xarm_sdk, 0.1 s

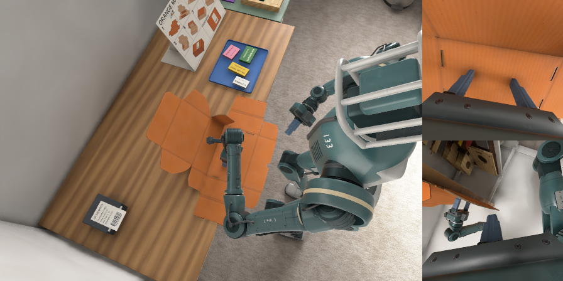R 216 -126 16, 34 90 -28, -77 10 -63, 0. L 420 67 16, 9 0 -100, -4 -100 0, 80. Base. Camera 266 474 1171, 20 -35 -91, -93 -37 -6
right.set_servo_cartesian([215.6, -125.8, 15.5, -113.7, 46.8, -38.3])
right.set_gripper_position(0)
left.set_servo_cartesian([419.5, 66.8, 15.7, -180.0, -5.1, -2.2])
left.set_gripper_position(615)
base.move(0.0, 0.0, 0.0)

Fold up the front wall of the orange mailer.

right.set_servo_cartesian([212.3, -97.7, -13.9, -110.7, 47.7, -38.6])
right.set_gripper_position(3)
left.set_servo_cartesian([416.2, 68.2, 9.7, -180.0, -5.1, -4.2])
left.set_gripper_position(618)
base.move(-0.1, 0.0, 0.0)
